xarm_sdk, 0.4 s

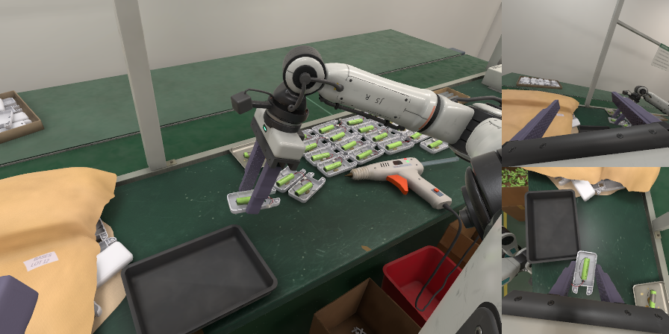R 340 -455 83, 27 14 -95, 51 -86 1, 47. L 423 -33 315, 48 -88 -7, -79 -46 42, 128. Camera 216 -8 520, 21 -76 -62, -96 -28 2
right.set_servo_cartesian([339.6, -455.2, 83.3, 179.1, -17.4, 30.7])
right.set_gripper_position(313)
left.set_servo_cartesian([423.5, -33.0, 314.7, 99.5, -65.1, 19.8])
left.set_gripper_position(850)

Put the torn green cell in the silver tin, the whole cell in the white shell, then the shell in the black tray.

right.set_servo_cartesian([357.7, -353.1, 83.4, 179.6, -17.8, 30.7])
right.set_gripper_position(273)
left.set_servo_cartesian([423.4, -32.9, 314.4, 99.5, -65.1, 19.8])
